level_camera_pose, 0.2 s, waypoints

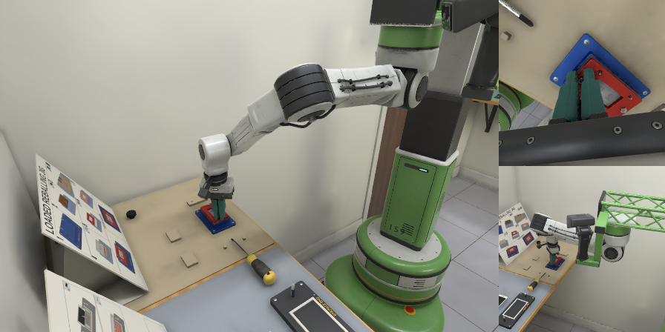R -110 586 785, 0 100 0, -99 0 11, 8. Base. Camera 630, -1 47 88, 100 3 0
R472646446500600500401500511008 B500500500

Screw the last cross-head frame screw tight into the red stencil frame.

R472647446500600500416500554000
